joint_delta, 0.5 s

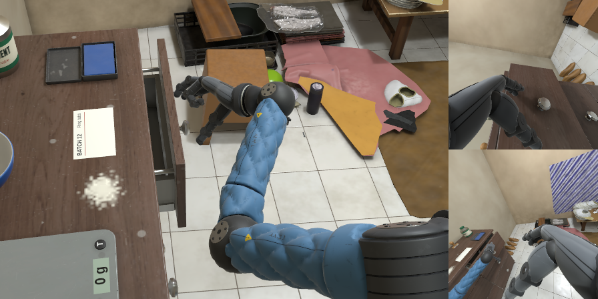R joints 93 35 -34 120 80 -89 96, 511 -66 713, -11 78 -62, 99 2 -14, 96, tips 17 -13 122, 29 106 124, 6 107 125, -18 107 121. L joints 54 32 -34 88 -16 -86 24, 693 432 364, 2 70 -71, -95 -21 -23, 96, tips 17 13 122, 29 -106 123, 6 -106 124, -13 -40 67. Torso joints 169. Camera -200 549 1248, 66 -14 -74, -17 -99 4

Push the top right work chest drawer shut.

L492566528465550574494500t500500500m500498500r500500500
